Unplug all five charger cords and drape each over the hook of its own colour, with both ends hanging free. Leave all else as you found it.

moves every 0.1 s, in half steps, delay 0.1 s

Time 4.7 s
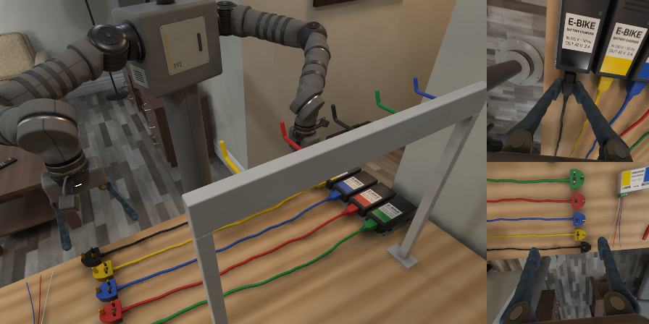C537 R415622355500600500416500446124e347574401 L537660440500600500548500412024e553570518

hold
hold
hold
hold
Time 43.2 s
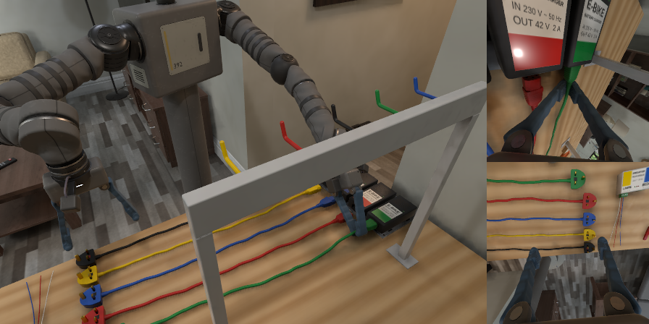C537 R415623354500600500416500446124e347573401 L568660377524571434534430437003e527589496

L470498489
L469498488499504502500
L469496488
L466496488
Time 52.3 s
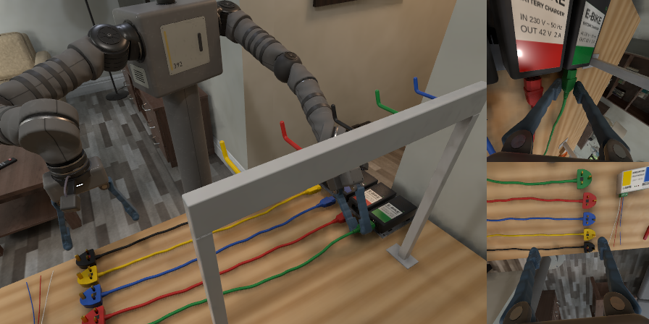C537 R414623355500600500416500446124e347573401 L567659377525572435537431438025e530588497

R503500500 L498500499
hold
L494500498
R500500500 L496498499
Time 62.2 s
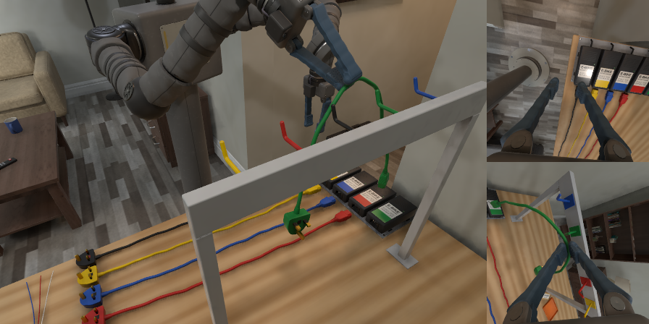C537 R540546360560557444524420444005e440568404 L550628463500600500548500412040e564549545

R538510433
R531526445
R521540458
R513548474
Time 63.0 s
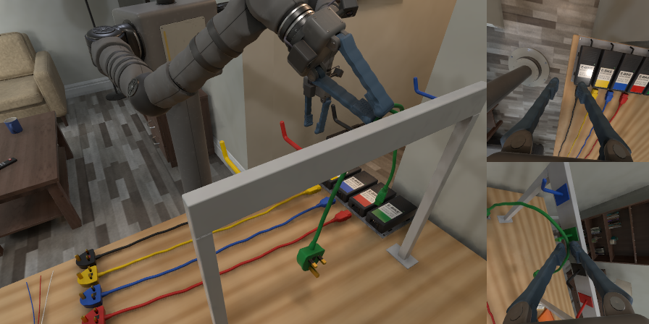C537 R547555348561556444522420445021e442567405 L550628463500600500548500412040e564549545

hold
hold
hold
hold
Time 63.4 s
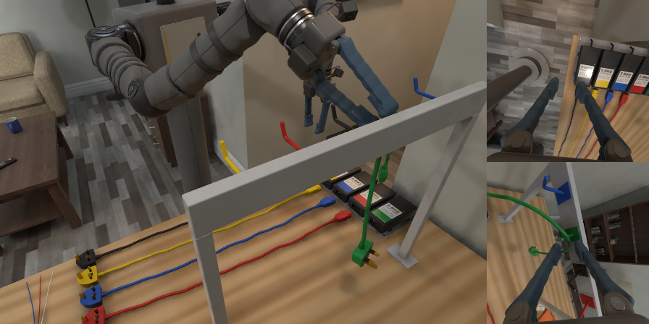C537 R547556348561556444522420445030e442568405 L550628463500600500548500412040e564549545

hold
hold
hold
R488500521
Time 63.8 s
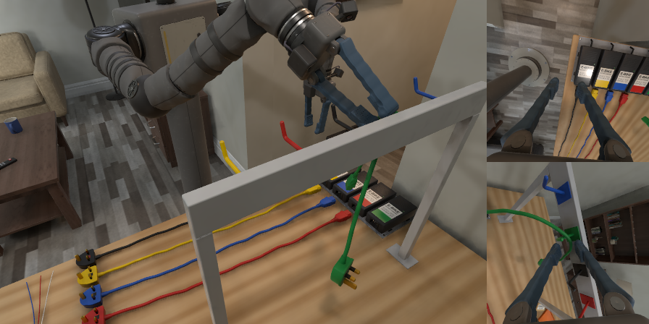C537 R547556348561556444522420445030e442568405 L550628463500600500548500412040e564549545

R472502544
R444516560502500501500
R420532562502500504500
R393560548511502512500
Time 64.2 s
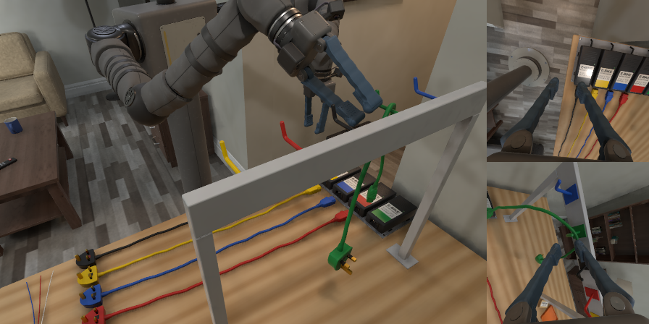C537 R542557355561556444522420445030e439572404 L550628463500600500548500412040e564549545

R375584531519502521500
R368602515528502530500
R368614502534502535500
R371622495536502539500
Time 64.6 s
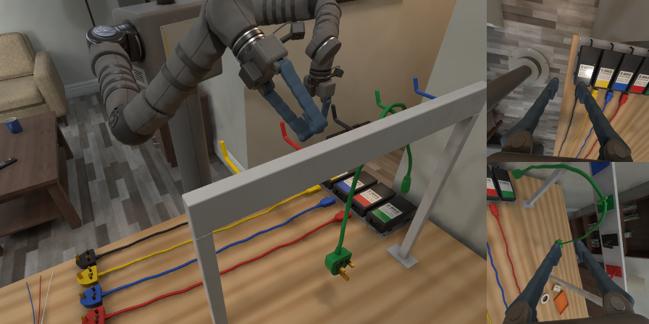C537 R523570360554567449529428437030e428583400 L550628463500600500548500412040e564549545

R375628490539504541500
R380634486542504544500
R387638484544504545500
R394642485544504545500
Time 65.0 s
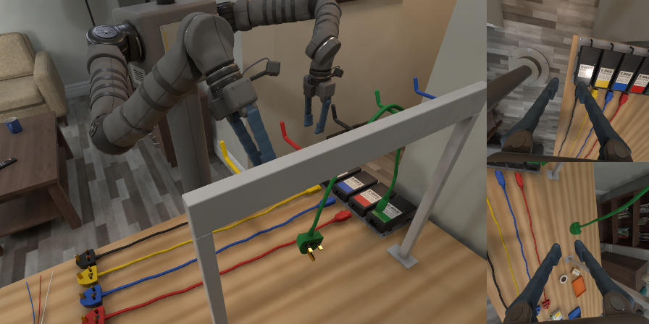C537 R503590359537586464541450423030e417587397 L550628463500600500548500412040e564549545

R400646484542504544500e465512495
R408648483539504541500
R417652485537502537500
R429656487532502533500
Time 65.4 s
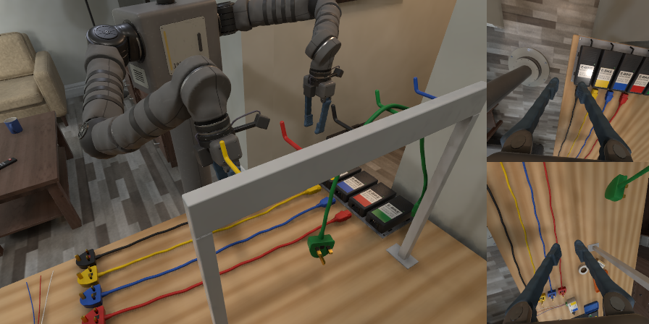C537 R488614356515598485548480415030e410588395 L550628463500600500548500412040e564549545

R440658488527502527500
R455654492516502518500e504560527
R468642492
R481620495502500504500
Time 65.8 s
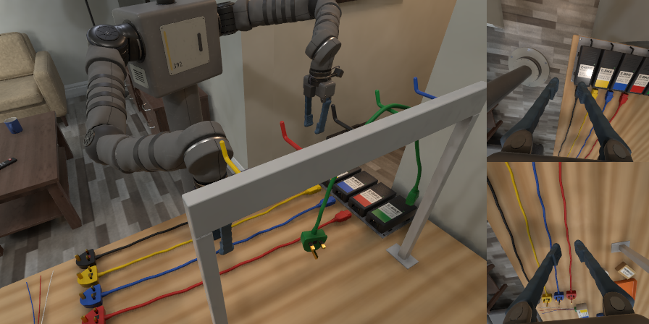C537 R478639354501600500548499412030e410594398 L550628463500600500548500412040e564549545

R488592496
R494558498
hold
hold
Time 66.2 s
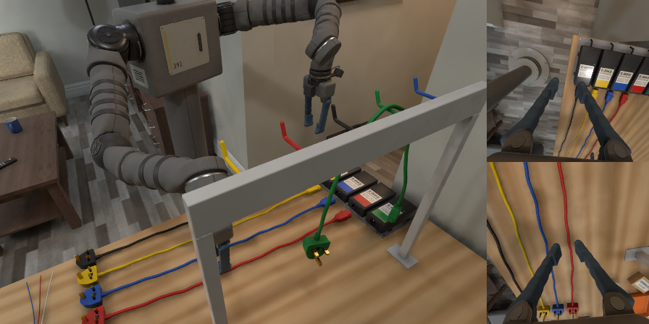C537 R476653354500600500548500412030e410602401 L550628463500600500548500412040e564549545

hold
hold
hold
hold
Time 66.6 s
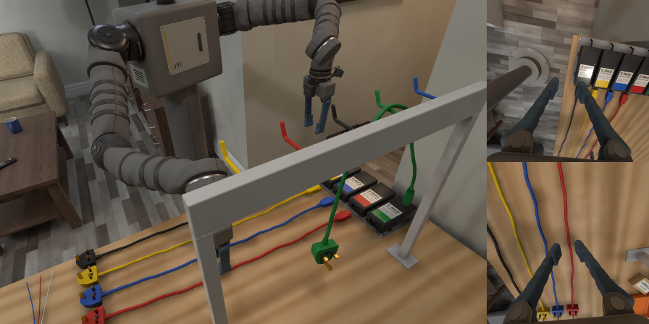C537 R476654354500600500548500413030e409603402 L550628463500600500548500412040e564549545

R502528497500504500500
R504552495500506500500
R505564497
R502554497
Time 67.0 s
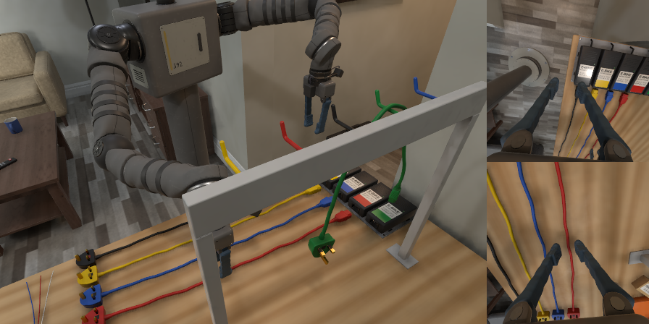C537 R477658353500600500547500412030e410604402 L550628463500600500548500412040e564549545

R500534500
hold
hold
R500504500500500500490
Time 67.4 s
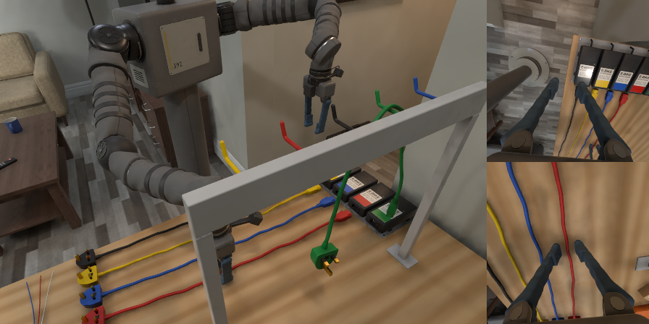C537 R477663353500600500546500411030e411606404 L550628463500600500548500412040e564549545

R500504500500500500470
hold
R500504500
hold
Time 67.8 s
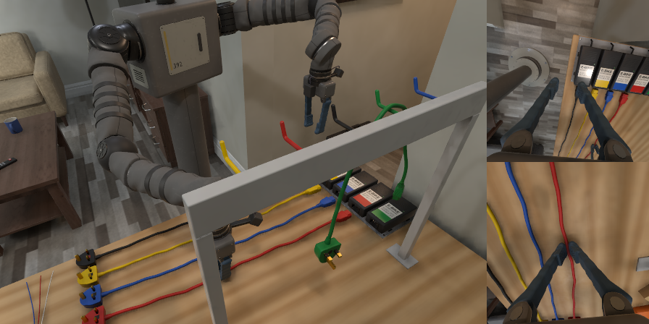C537 R477664353500600500546500411005e411606404 L550628463500600500548500412040e564549545

hold
hold
hold
hold
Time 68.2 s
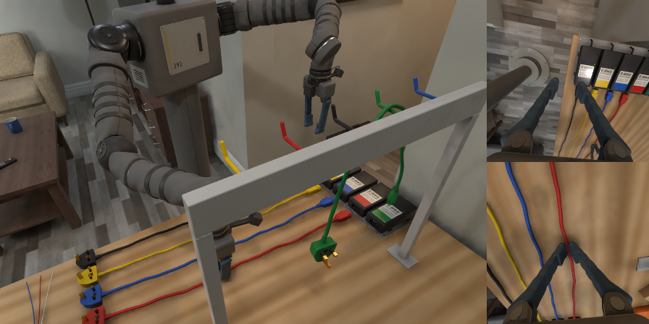C537 R477664353500600500546500411005e411606404 L550628463500600500548500412040e564549545

hold
hold
R500474500
R500446500
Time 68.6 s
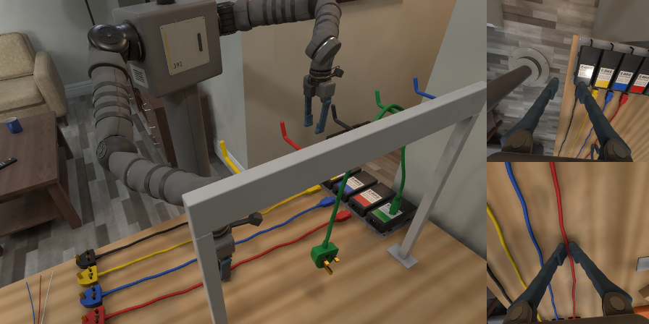C537 R477664353500600500546500411005e411606404 L550628463500600500548500412040e564549545

R501408498497500495500
R503382500493498489500
R504360498486496479500
R506346499480494471500
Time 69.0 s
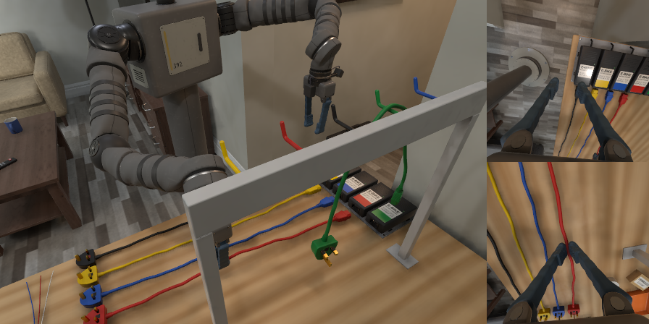C537 R477650353504600497546495412005e408603401 L550628463500600500548500412040e564549545

R507338498476494466500e439476480
R508336499475494464500e445476482
R511334499474496462500e457474484
R512334497474496462500e464472484
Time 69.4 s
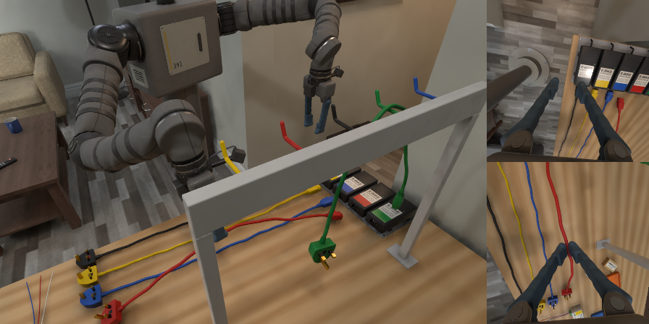C537 R478624353522596484546475415005e398599398 L550628463500600500548500412040e564549545

R512332497473498463500e476468486
R515332497472498468500e488464486
R517332495470500471500e502460484
R521332493467500474500e514458486
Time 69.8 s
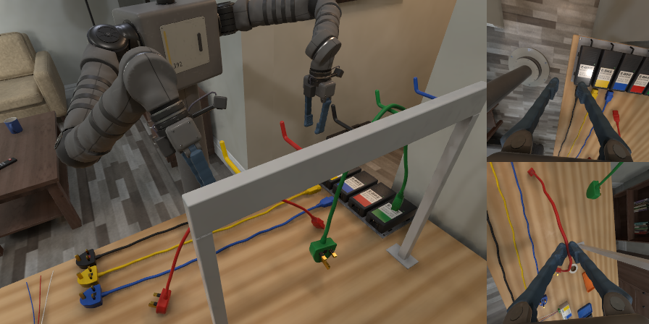C537 R481597352541586470540453421005e394594395 L550628463500600500548500412040e564549545

R525334492464500474500e526458487
R532334489464498474500e539458490
R541338484464500474500e552458493
R550344479467500474500e562460496
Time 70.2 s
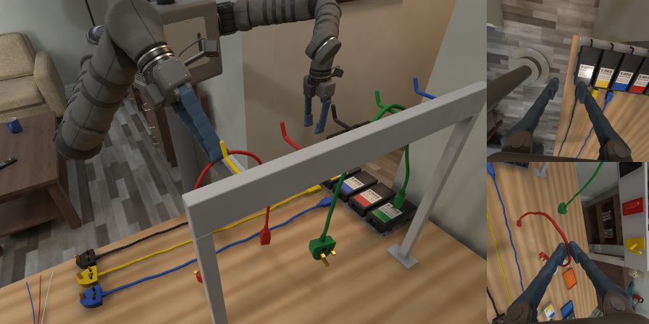C537 R485571351552573455533434432005e397587393 L550628463500600500548500412040e564549545

R562364467472500478500e573460502
R568388460477500481500
R566426453484500488500
R555456454
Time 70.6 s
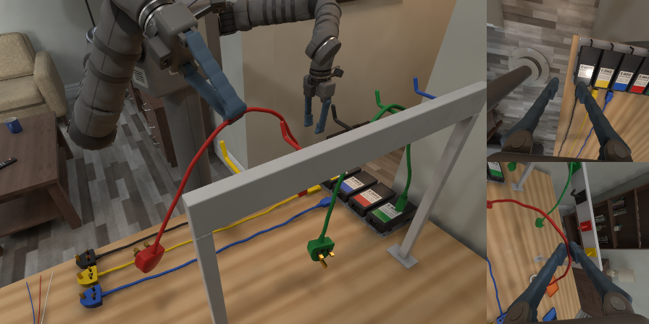C537 R495549345559559446525422442005e408580393 L550628463500600500548500412040e564549545

R536482465
hold
hold
hold
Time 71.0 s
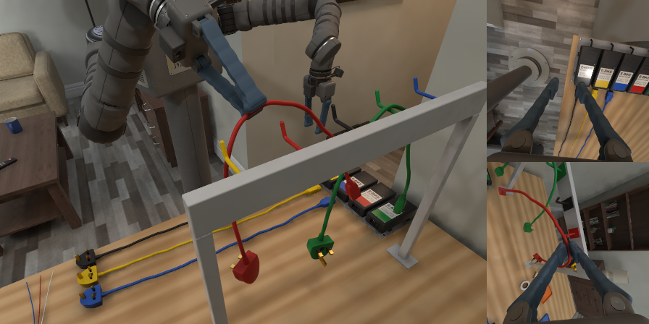C537 R500546340560556444523420445005e415576393 L550628463500600500548500412040e564549545

hold
hold
hold
hold
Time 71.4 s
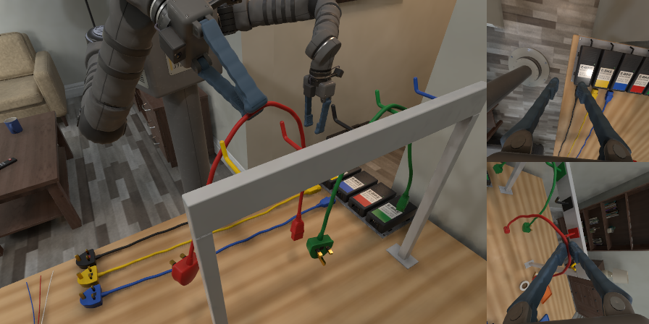C537 R500546340560556444523420445005e415576394 L550628463500600500548500412040e564549545

hold
R512496476
R523492455498500499500
R530498440
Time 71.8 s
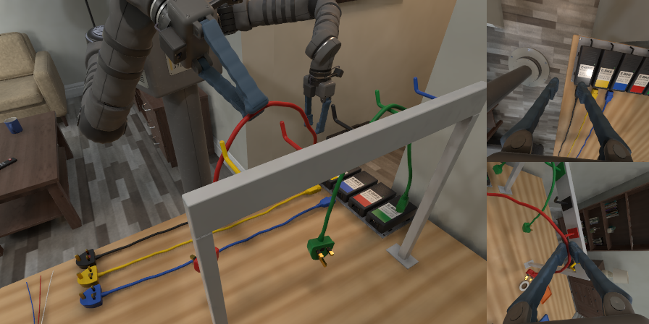C537 R501545338560556444523420445005e415576394 L550628463500600500548500412040e564549545

R533508439
R526524449
R521540461
R514550476
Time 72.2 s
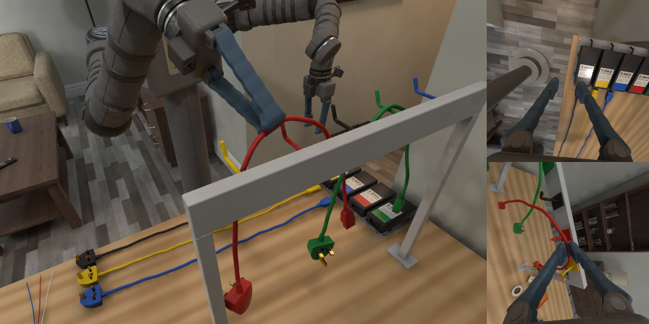C537 R506547329561556444523420445005e419573394 L550628463500600500548500412040e564549545

R507550488500500500525
R504534495
R500518500
R500510500
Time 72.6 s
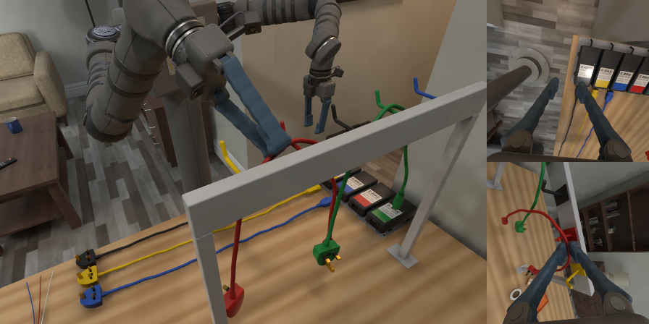C537 R507554327561556444523420445006e418577394 L550628463500600500548500412040e564549545

L500500500
hold
hold
hold
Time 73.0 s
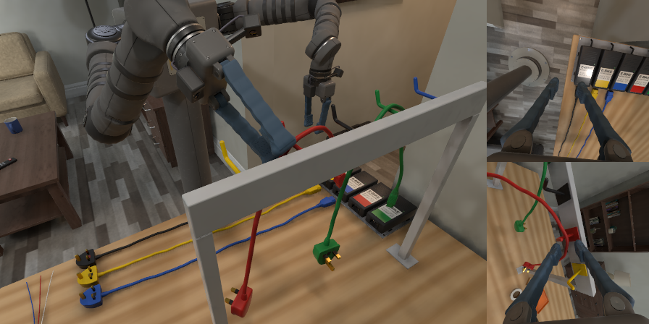C537 R507555327561556444523420445030e418577395 L550628463500600500548500412040e564549545

hold
hold
hold
R488500521
